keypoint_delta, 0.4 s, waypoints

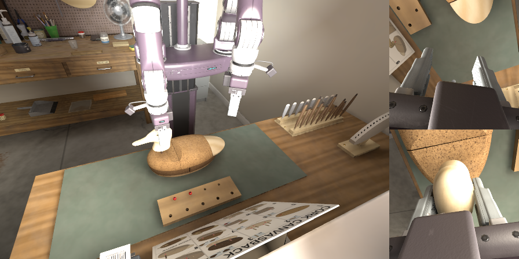R -107 462 486, 1 100 -1, 37 -1 -93, 51. L 145 334 512, 1 100 0, 24 0 97, 59. Base. Camera 644, 3 65 76, 100 -4 0

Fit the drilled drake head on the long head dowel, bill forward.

R500504501503500491496500509 L500500500499499501500500501 B500500500
